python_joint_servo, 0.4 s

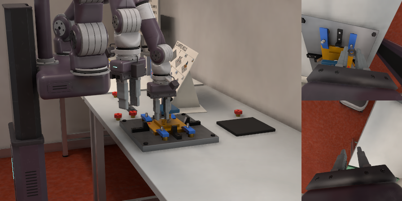R joints 81 6 19 124 0 31 -20, 108 -475 251, 0 -1 -100, 87 49 0, 34. L joints -53 45 21 86 1 28 142, 317 -158 102, 0 0 -100, -100 1 0, 25. Torso joints 826. Base. Camera -238 -1699 592, 31 92 -26, 95 -32 -1
right.servo_j([1.405, 0.103, 0.327, 2.157, 0.001, 0.547, -0.351])
right.gripper.move(0.034)
left.servo_j([-0.926, 0.777, 0.360, 1.509, 0.014, 0.494, 2.473])
left.gripper.move(0.025)
torso.move(0.826)
base.move(0.000, 0.000, 0.000)

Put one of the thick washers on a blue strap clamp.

right.servo_j([1.405, 0.104, 0.327, 2.155, 0.001, 0.549, -0.351])
left.servo_j([-0.928, 0.793, 0.364, 1.497, 0.018, 0.479, 2.471])
left.gripper.move(0.000)
